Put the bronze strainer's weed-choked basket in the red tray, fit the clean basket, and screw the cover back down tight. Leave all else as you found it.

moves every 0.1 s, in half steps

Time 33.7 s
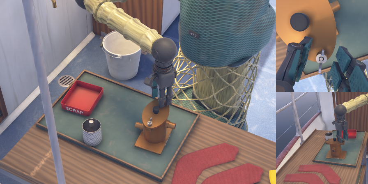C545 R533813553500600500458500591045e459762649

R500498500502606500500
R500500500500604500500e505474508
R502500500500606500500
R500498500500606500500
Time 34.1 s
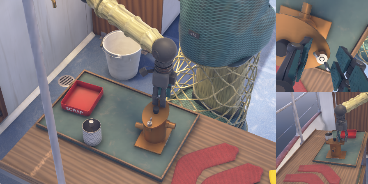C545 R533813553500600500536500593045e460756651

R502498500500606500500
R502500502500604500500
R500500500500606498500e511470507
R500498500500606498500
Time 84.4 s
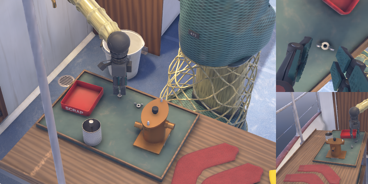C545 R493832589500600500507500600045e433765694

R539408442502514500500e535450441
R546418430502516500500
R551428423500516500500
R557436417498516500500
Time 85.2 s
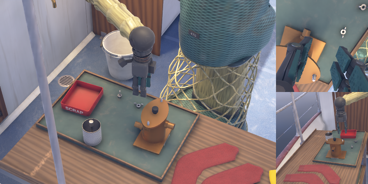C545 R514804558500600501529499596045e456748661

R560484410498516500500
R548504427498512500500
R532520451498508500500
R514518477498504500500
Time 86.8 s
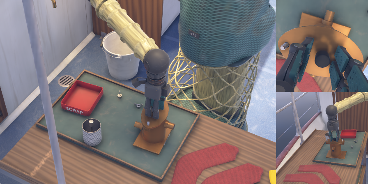C545 R526813539500600500540500592031e467752645

R502500500500500500469
R500500500
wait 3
R500486500
R500470500
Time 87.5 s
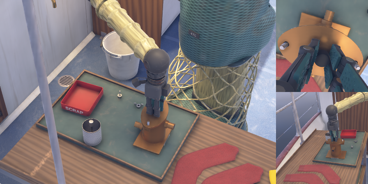C545 R526812539500600500540500592021e467752645

R502458500
R498450504
R479446516
R456444530
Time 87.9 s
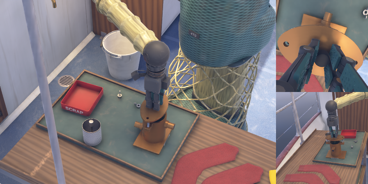C545 R524803540500600500540500592021e468748647

R426458551
R404474567
R394494574
R396510571
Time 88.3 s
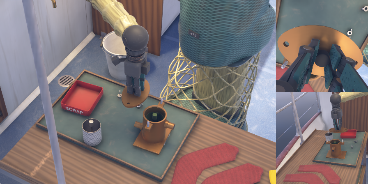C545 R508798551500600500540500592021e455746663

R411544560
R430576548
R456604530500498502500e460556530
R481618514
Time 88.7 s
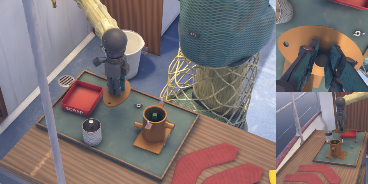C545 R490811562500600500540500592021e444755675

R496624502
R502614500
R502588502
R502556502
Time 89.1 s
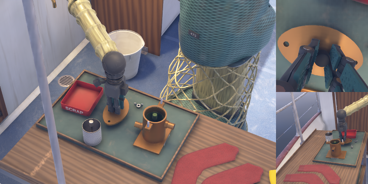C545 R488839563500600500539500592021e441766674

R502532500
R502520500
R502508500
hold
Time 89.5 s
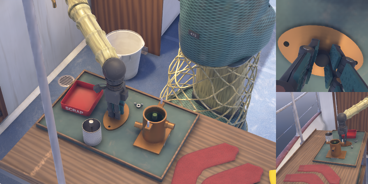C545 R489845563500600500539500592021e440769673

hold
R500498500
R500500500
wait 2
R500504500500500500524
hold
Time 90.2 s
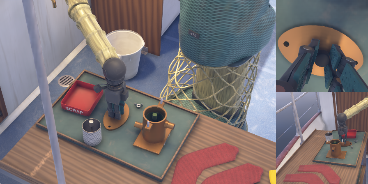C545 R489845563500600500539500592022e440769673

hold
hold
hold
hold
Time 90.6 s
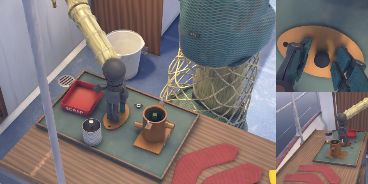C545 R489846563500600500539500592045e440769673

R500474500
R502444500500500500480
R510408495e510462501
R521386488e519454490
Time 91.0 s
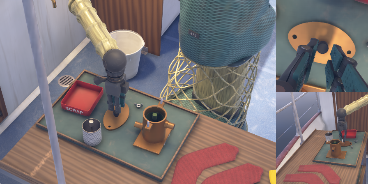C545 R490831563500600499539501592025e441764674

R538380475
R557388463
R578406449
R591426438
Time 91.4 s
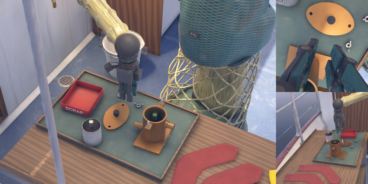C545 R503809554500600500539500592025e450753666

R600450431502502500500
R602470431
R587500442
R563520458
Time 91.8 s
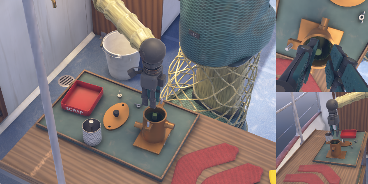C545 R524804540500600501540499592025e466748649

R532518479
hold
R500500500
hold
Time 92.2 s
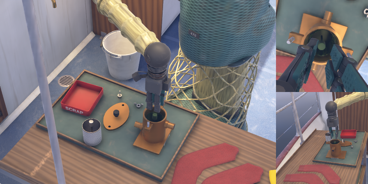C545 R526806539500600500540500592025e469749645

hold
hold
R500528500
R500556500
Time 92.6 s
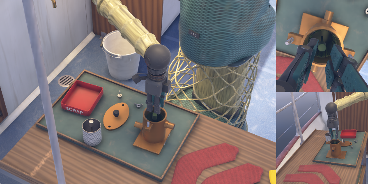C545 R526810539500600500540500592025e468750645

R500568498
R500556500
R502536502
R500514500
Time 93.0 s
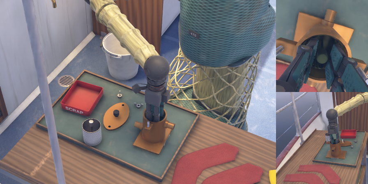C545 R526820539500600500540500592025e467755644

R500504500
R500500500500500500475
hold
hold
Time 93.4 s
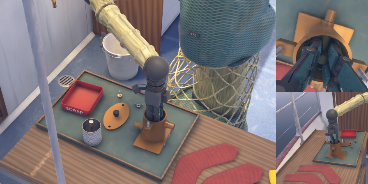C545 R526821538500600500540500592014e467755644

R502500500
hold
hold
R500472500
R500442500
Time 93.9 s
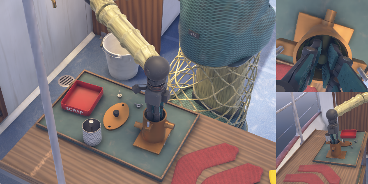C545 R526819538500600501540500592014e467755644

R500412502
R502398502
R502392500e517460509
R498400502
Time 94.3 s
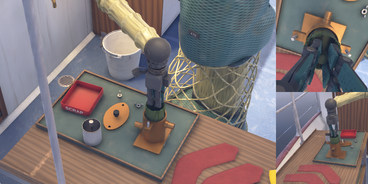C545 R526798539500600500540500592014e470746646

R481422512
R460450528
R430478544
R407496558
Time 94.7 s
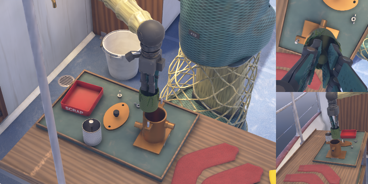C545 R518786544499600500540500592014e466741653

R397510565
R399518565500500500500
R401526563
R401530563
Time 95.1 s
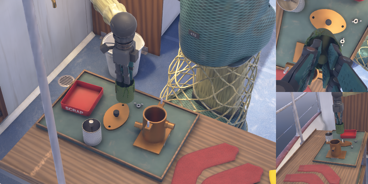C545 R495790558500600500540500592014e452745670

R401532563
R403534563
R405538561e452538575
R403542561
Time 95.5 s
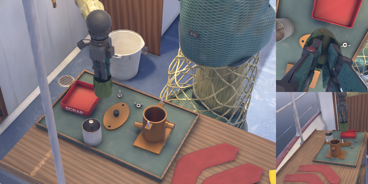C545 R474798571500600500540500592014e440751687

R405548559
R413550556
R434552544
R454548528
